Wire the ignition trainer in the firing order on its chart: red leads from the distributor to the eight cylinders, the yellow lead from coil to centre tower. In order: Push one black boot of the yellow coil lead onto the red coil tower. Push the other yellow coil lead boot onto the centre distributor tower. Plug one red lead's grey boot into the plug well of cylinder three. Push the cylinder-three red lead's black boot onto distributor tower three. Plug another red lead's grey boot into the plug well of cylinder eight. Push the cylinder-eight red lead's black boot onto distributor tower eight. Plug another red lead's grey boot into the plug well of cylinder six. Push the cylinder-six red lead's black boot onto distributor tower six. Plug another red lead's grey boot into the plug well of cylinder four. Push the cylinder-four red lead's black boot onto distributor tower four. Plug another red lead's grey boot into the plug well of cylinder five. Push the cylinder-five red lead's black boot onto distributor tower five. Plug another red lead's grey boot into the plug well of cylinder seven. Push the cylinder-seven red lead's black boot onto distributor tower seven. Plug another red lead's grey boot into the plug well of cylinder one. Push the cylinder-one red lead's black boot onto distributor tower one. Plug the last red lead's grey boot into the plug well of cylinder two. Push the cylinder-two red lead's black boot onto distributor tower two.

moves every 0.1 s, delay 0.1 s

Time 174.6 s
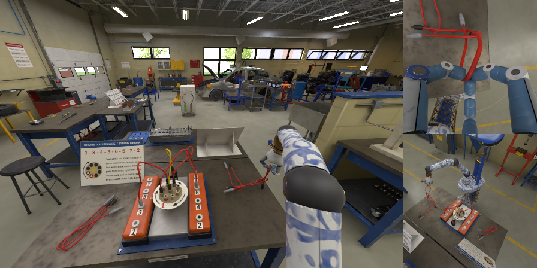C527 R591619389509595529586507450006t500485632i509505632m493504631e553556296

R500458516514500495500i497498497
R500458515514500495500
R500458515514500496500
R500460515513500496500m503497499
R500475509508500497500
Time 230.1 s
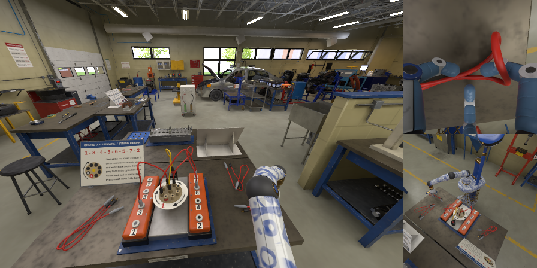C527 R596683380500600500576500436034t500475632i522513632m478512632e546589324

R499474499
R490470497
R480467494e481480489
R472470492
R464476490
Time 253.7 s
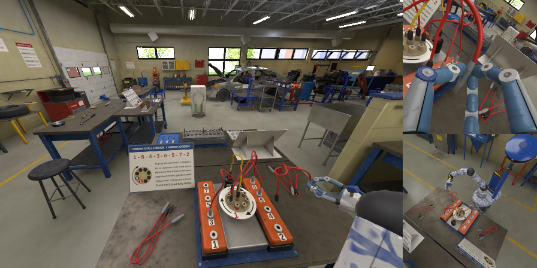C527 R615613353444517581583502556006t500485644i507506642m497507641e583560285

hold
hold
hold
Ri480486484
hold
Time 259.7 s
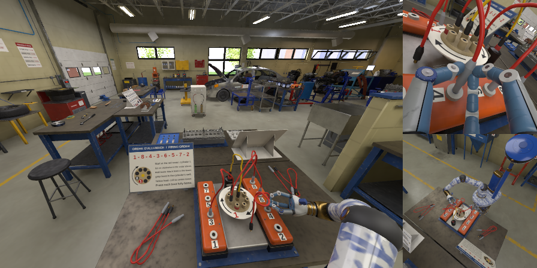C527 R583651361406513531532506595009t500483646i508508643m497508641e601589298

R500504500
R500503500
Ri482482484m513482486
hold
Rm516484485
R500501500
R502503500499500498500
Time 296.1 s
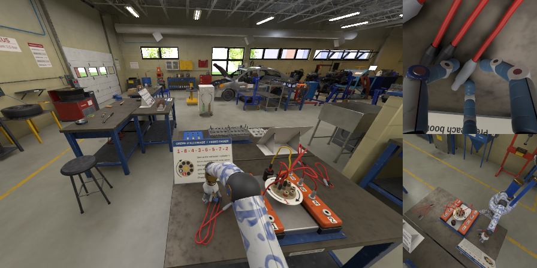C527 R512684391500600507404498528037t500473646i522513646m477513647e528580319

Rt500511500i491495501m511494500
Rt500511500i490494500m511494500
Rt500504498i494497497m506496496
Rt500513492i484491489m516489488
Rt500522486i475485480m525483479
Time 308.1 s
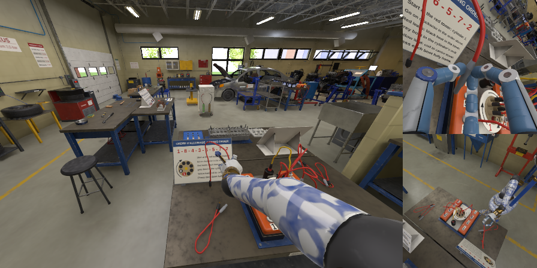C527 R536612382526537589596485478006t500485645i507506642m496507641e538541264

R513525481512532509500e481511533
R513526479512533505500
R514527478512532499500
R515529479510530494500
R514534486506522492500
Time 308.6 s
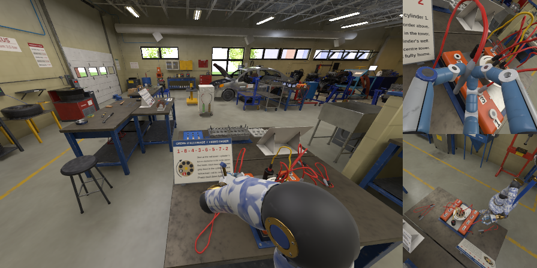C527 R544623372564526572574504433006t500485645i506507642m496507641e530546279

R515539495502513493500
R519535508500506496500
R525527519
R531517526500501500500
R535510530
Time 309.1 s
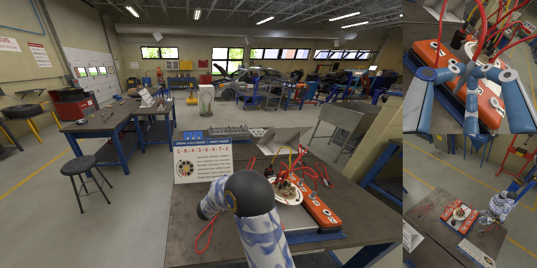C527 R556641373581516556557502418006t500485645i506507642m496507641e523561301

R535506532
R534504530
R529503526
R525503522
R518506517
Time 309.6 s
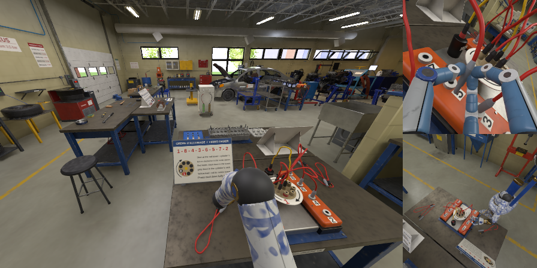C527 R573644387582516555556502417006t500485645i506506641m496507641e530567309

R514509513
R507507507
hold
R500499500500499500500
hold
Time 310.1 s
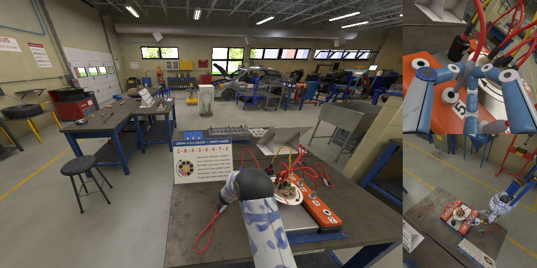C527 R578647392581516556557502418007t500484645i506507642m496508641e531570311

R500500500t500523486i482486485
hold
R499502499502500500500
R497507499506500499500
R497508499506500498500
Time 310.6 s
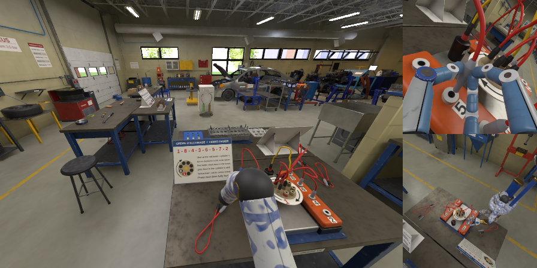C527 R577648392581514557557505418008t500483646i507508642m496508641e531571313

R498504500504500499500
Rm515484486
hold
hold
R500502499500500499500
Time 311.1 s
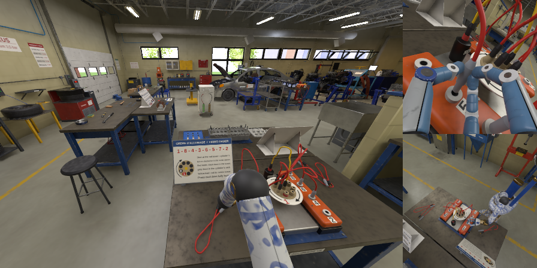C527 R577649392581511558557507418008t500483646i506508642m496508641e530573314

R500504499500500498500
R500505499m516485485
R500504500
R500504499
R500504499
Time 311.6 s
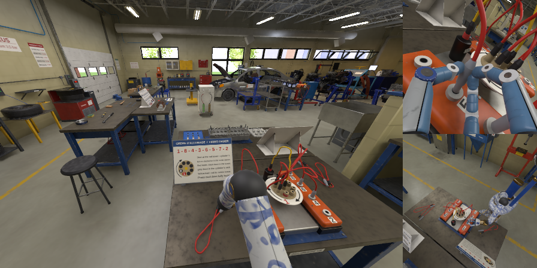C527 R577651391581510558557506418009t500483646i507508642m496508641e529575315

R500503500
hold
hold
R499502498499500502500
R498504497497500505500
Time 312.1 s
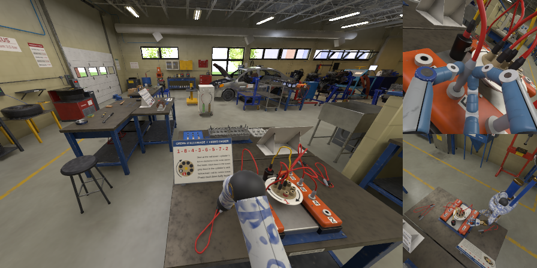C527 R577652391581511557557506418009t500483646i507508642m496508641e529575315

R498504497493500510500
R499504499490500514500
R500503499489500515500
R500503499490500514500
R500507499493500510500
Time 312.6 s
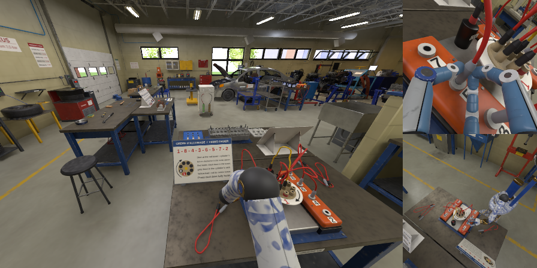C527 R576654391576535554556506417009t500482646i506508642m496509641e535567309

R499512500
R500516499
R500518499
R501513500
hold
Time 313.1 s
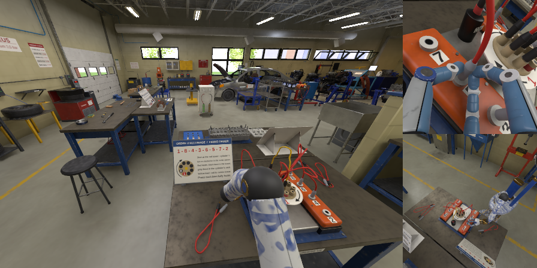C527 R576657391575539554556507417009t500482646i508508642m498509641e536568311

Rm514484486
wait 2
R501509500t500522488i482487487m514488488
R501507500t500510495i491494495m506493495
R501505500t500499500i499500500m499500500
R501503500t500499500i501500500
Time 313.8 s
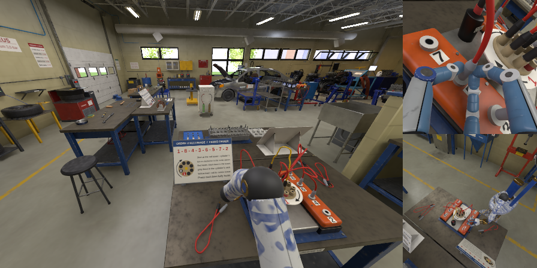C527 R576657391575539553556507417010t500482646i509508642m498509641e536567310

R501500501t500499500i501500500m499501500
R501497501t500498500i501500500m499501500
R500496500t500497500i503501500m498502500
R498494498501500500500t500494500i510503502m489504502
R493492495501500499500i513504503m486503503
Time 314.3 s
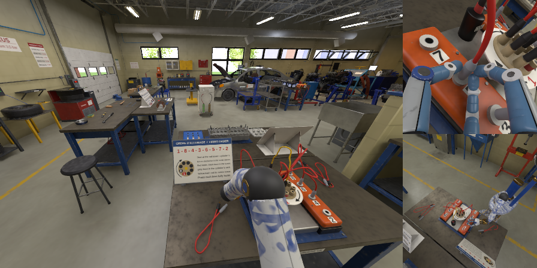C527 R576656390575540553556506417017t500478646i511510643m495510642e536566309

R489490492502500499500t500497500i510503503m486502504
R485485489i505501502m491501503
R481480487m495501502
R480478486
R480478486i500500501
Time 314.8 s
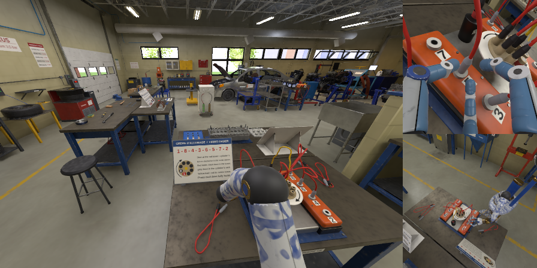C527 R568649385575538554556507417035t500474646i522513646m479513646e533560302

R480478486m499500500
R481479487
R488487491
hold
hold
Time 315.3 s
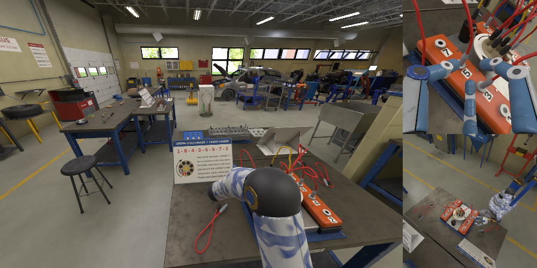C527 R560639379575538554556507417036t500474646i522513647m478513646e531555295

R500500501
R498503503499500500500t500499500i501501499m499500500
R487520514494501500500i501501499
R476538526489501499500i501501500
R471548534487501500500
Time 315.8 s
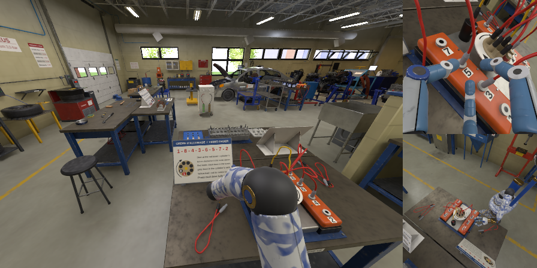C527 R556645383576541551555502416037t500473646i523513646m477513646e528562303

R473550534488502501500
R480551535490502501500
R487548533492502500500
R495531521495501500500
R499511508
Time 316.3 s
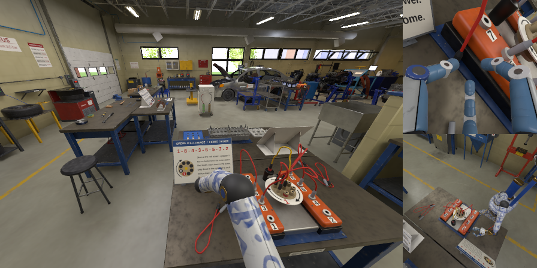C527 R546670400578550538551486415038t500473646i524514647m477513646e523587321

hold
hold
R511504505
R522508509
R525511511
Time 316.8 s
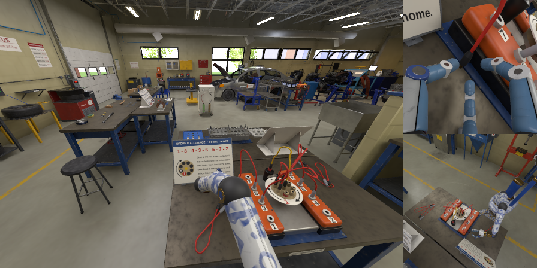C527 R547672401578550538551486415038t500473646i524514647m477513646e524587321

R519510509
R513510506
R508511503
R504508502
hold
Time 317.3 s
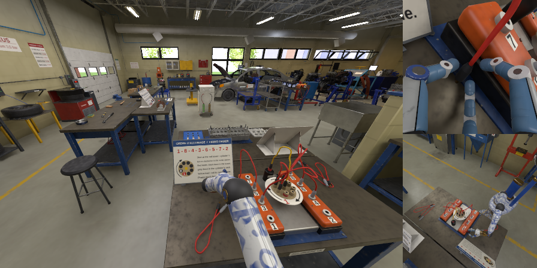C527 R556677405578550538551486415037t500473646i522513646m477513646e527592324

Ri502501501
hold
Rt500502500m502499500
Rt500508500m507496500
Rt500511500m510494500
Rt500511500m510494500
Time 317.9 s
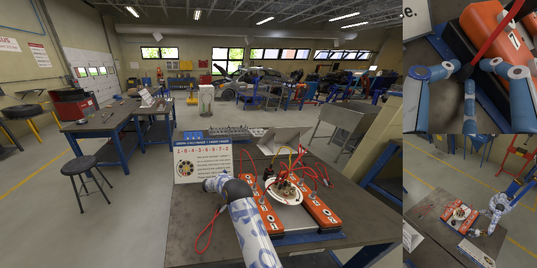C527 R556678406578550538551486415029t500479646i522512646m482510647e527593325

Rt500500499i497499499m502499498
Rt500501498i493496498m504497496
Ri492496498
Ri495497499
Ri495497499
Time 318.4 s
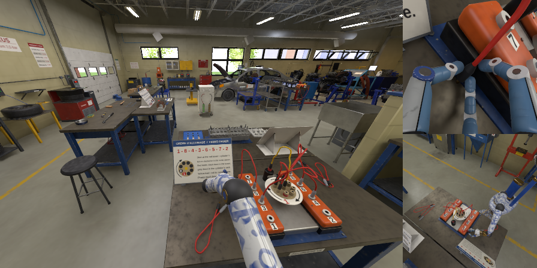C527 R556678406578550538551486415024t500481646i521511645m486509645e527593325

Rt500503498i494497498m503497498
Rt500504498i493496497m504497498
R501503500t500505498i491496497m505496497
Rt500505498i490495496m506495497
Rt500505498i489495496m507495496
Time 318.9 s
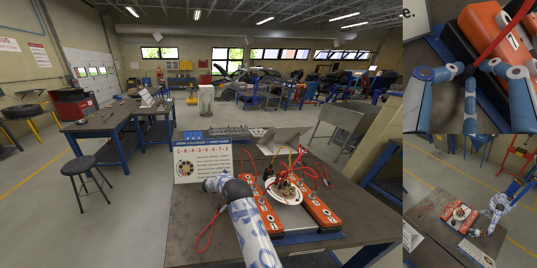C527 R557678406578550538551486415022t500483645i521511645m487509644e527593325

R501503501t500505498
hold
hold
Rm506494497
Ri489494496
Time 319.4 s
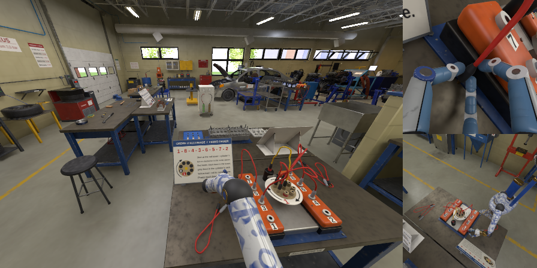C527 R557678406578549538551486415021t500483644i520511645m488509644e527593325

R499502500
R498500500i489494495
R496499500
R495498500t500505498i489495495m506493496
R494497500t500506497m507493495
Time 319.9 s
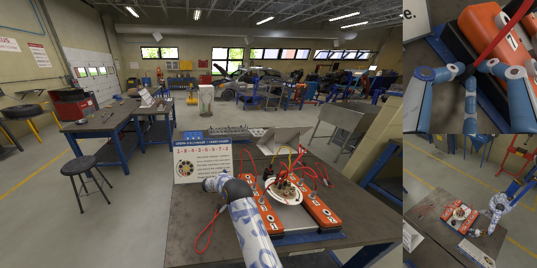C527 R555677405578550538551486415016t500483645i514508643m488509644e527592324

R495496499t500510496i493496498m510490494
R495495499t500512495i495494498
R496495499t500513494i496494498m508491495
R496496499t500515493i494493497m509489494
R496496498t500516493i493492496m510488493
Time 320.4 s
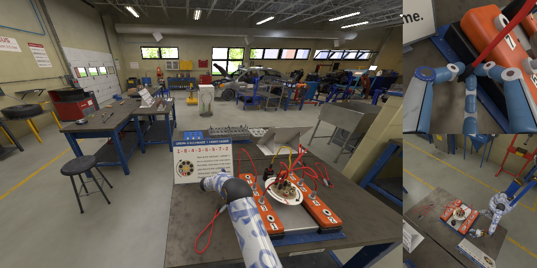C527 R553675405577550539551486415011t500484645i511507643m492507643e526591323

R497497499t500517492i492491495m510487492
Rt500517491i492490494m511487491
Rt500518490i491489494m511486490
Rt500519489i491489493m512485489
Rt500520488i490489492m512484488
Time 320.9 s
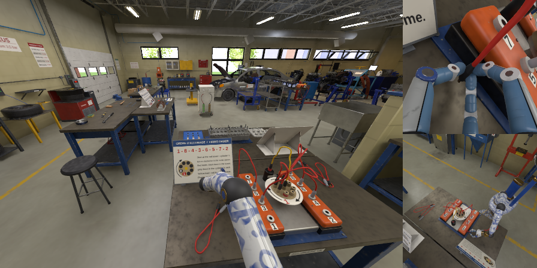C527 R552674405577550538551486415009t500484645i510506643m493506643e526590323

Rt500521488i490488492m513484488
Rt499522487i489488491m514483487
R497492498502501501500t499522486i489487491m514482486
R490473495506502503500t499523485
R485456491509503504500t499524484i488487490m515481485
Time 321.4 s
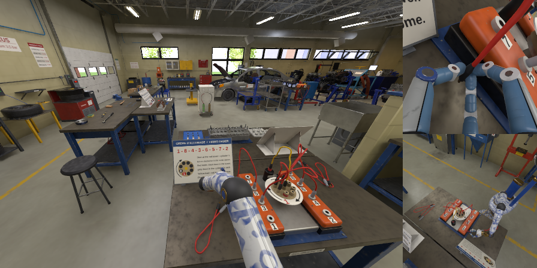C527 R550670404577550539550490414008t500485645i510506643m493506643e526586321

R487448490508501503500t499524485i487486490m516481484
R493448490506499501500t499523486i488486490
R500447489504496500500
R503447489502493499500
R505446489501492498500t499523486i489486491m515480485
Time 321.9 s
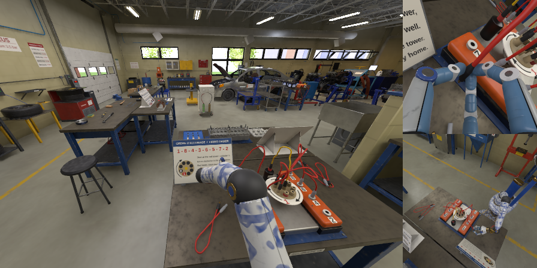C527 R547645399574548547554500416008t500485645i510506643m493506643e527570311

R506447489501493497500
R508447488501493497500
R511449487501491498500i490486492m514480485
R517451484502489498500
R524454481502488498500
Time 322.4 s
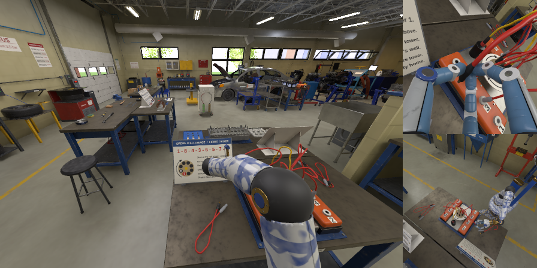C527 R551618393567544560567500425008t500485645i510506643m493506643e533552292

R528456479502486498500
R530457479502486499500t499524485i491486492m513479485
R530458479502486499500t500523487i478488483m521486482
R531460480502485499500
R533464479501484499500
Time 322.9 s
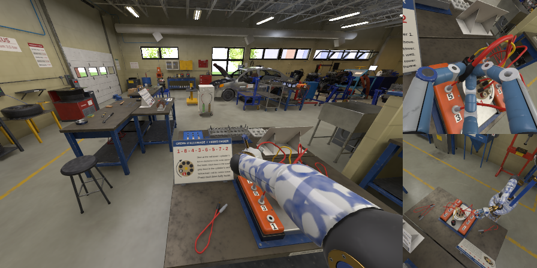C527 R567593382549539578585500447006t500485645i508507642m496506641e542540257

R533471480501484499500
R530483484501487499500
R525494489500489500500
R524496491500489500500
R526496489501488500500
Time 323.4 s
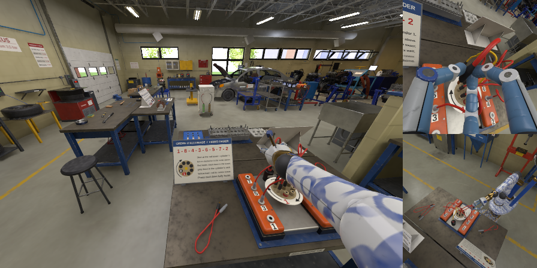C527 R580585374531538587594499467006t500485645i508507642m496507641e542539244

R536497484500485500500
R545500480499481500500
R549507477500480501500m518485485
R547513477501480501500
R544521478501482500500
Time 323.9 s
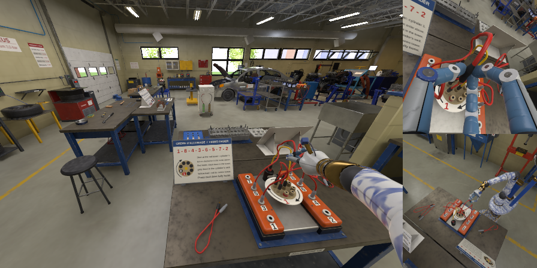C527 R601587364500537593600500500006t500485645i508507642m496507641e547539251

R542528478501484500500
R539533479502485500500e534513549
R534537482502486500500
R525544488502489500500
R518550493502491501500
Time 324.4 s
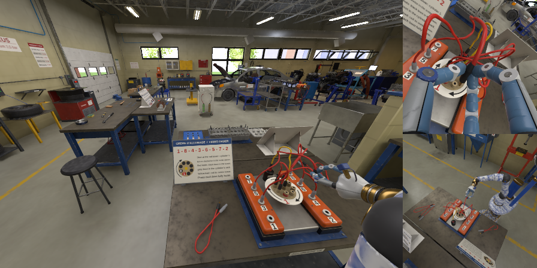C527 R619605353476535590597499526006t500485645i508507642m497507641e565547273

R511553496502492501500
R509550498502494501500
R505531499
R501510499501499500500
hold
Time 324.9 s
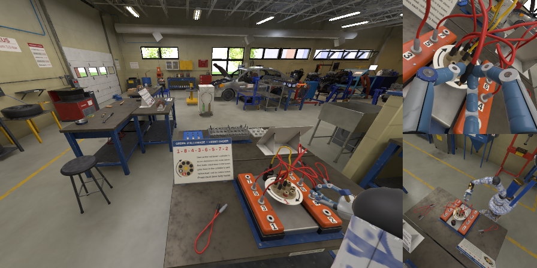C527 R623623352468532589594499534006t500485645i508507642m498507641e578556283

hold
hold
hold
hold
hold
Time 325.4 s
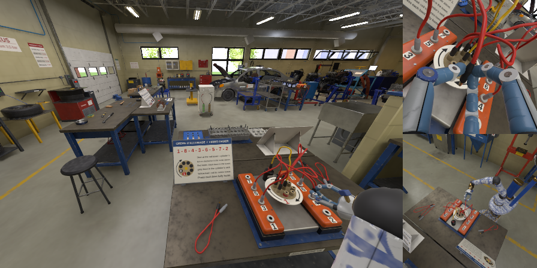C527 R623623352468532589594499534006t500485645i508506642m498507641e578556283

hold
hold
hold
hold
hold
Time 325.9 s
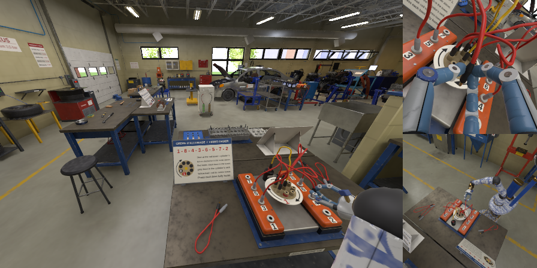C527 R623623352468532589594499534006t500485645i508506642m498507641e578556283

hold
hold
hold
hold
hold
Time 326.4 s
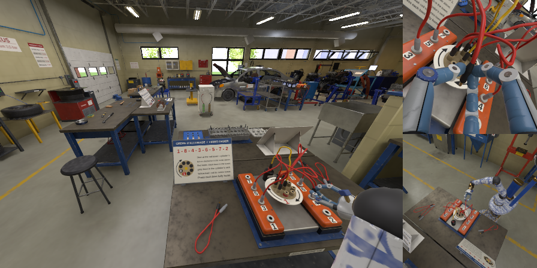C527 R623623352468532589594499534006t500485645i508506642m498507641e578556283

hold
hold
hold
hold
hold
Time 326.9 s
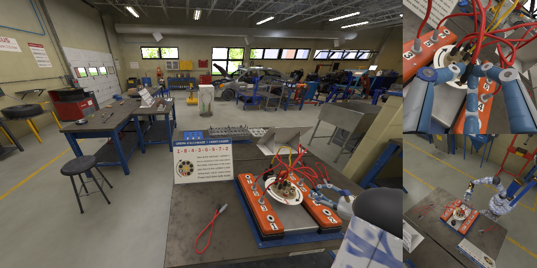C527 R623623352468532589594499534006t500485645i508506642m498507641e578556283

hold
hold
hold
hold
hold
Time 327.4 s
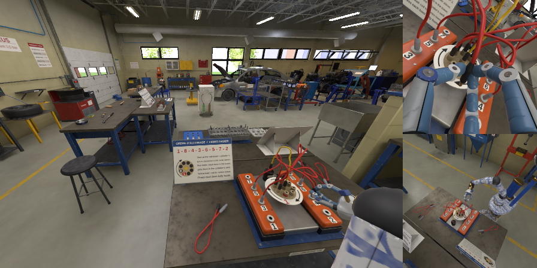C527 R623623352468532589594499534006t500485645i508506642m498507641e578556283

hold
hold
hold
hold
hold
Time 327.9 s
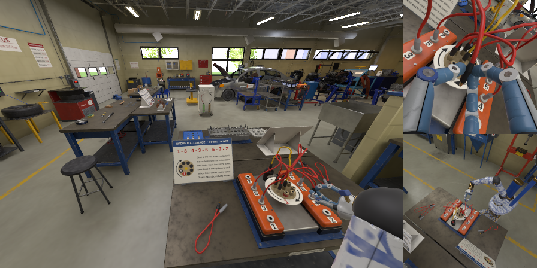C527 R623623352468532589594499534006t500485645i508506642m498507641e578556283

hold
hold
hold
hold
hold
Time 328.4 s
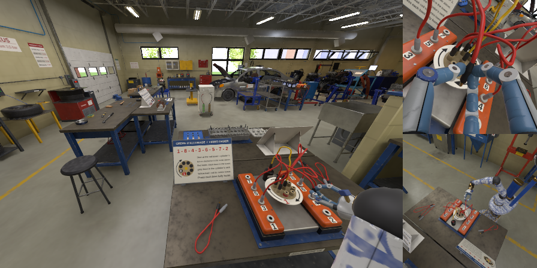C527 R623623352468532589594499534006t500485645i508506642m498507641e578556283

hold
hold
hold
hold
hold
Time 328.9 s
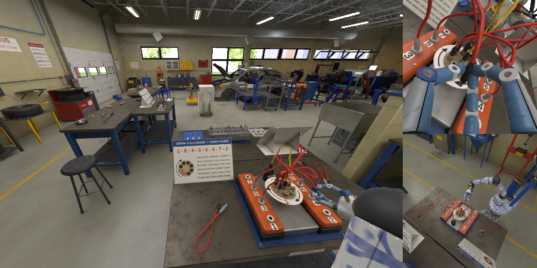C527 R623623352468532589594499534006t500485645i508506642m498507641e578556283

hold
hold
hold
hold
hold
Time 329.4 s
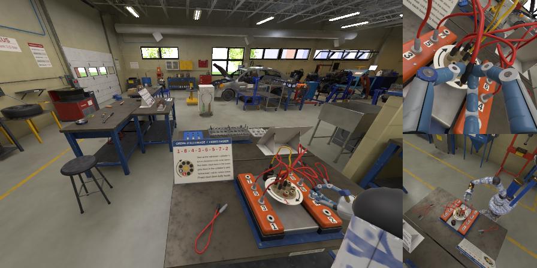C527 R623623352468532589594499534006t500485645i508506642m498507641e578556283

hold
hold
hold
hold
hold
